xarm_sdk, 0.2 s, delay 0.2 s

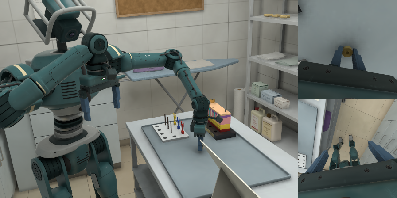R 397 -128 1229, 0 0 -100, 0 -100 0, 110. L 427 389 881, 0 0 -100, 44 -90 0, 26. Base. Camera 1110 -698 1573, -63 70 -33, 75 65 -6
right.set_servo_cartesian([396.7, -128.1, 1229.2, -180.0, 0.0, 0.0])
right.set_gripper_position(850)
left.set_servo_cartesian([426.7, 389.3, 881.2, -179.9, 0.1, 26.1])
left.set_gripper_position(204)
base.move(0.0, 0.0, 0.0)

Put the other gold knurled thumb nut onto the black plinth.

right.set_servo_cartesian([396.3, -128.2, 1229.4, -180.0, 0.0, 0.0])
left.set_servo_cartesian([424.9, 425.1, 932.2, -179.9, 0.0, 49.1])
left.set_gripper_position(143)
